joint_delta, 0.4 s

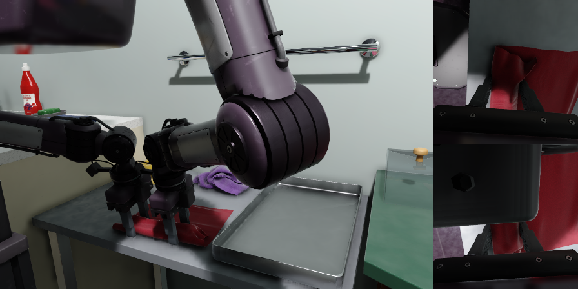R joints -7 25 -51 103 -8 -73 -31, 289 -50 738, 16 1 -99, 98 7 16, 48. L joints -9 25 -52 104 0 -74 -31, 280 62 737, 15 2 -99, 99 6 15, 47. Torso joints 811. Base. Camera -257 -432 1104, 86 44 -25, 44 -90 -4

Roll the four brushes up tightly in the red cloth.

R461436592478429461468496 L460441590481435473466497 B500500500
